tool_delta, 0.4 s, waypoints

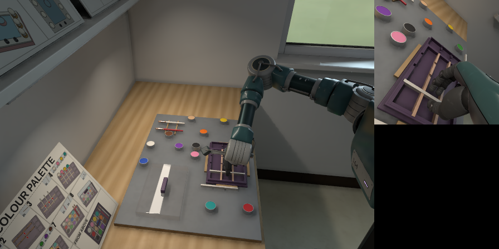R 162 755 780, 0 100 5, 13 -5 99, 15, tips 15 32 125, 24 61 125, 6 62 126, -10 41 66, -22 39 59. Base. Camera 798, 1 57 82, 100 -1 0

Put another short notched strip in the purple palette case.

R500502469t500500500i500500500m500500500r500500500l500500500 B500500500
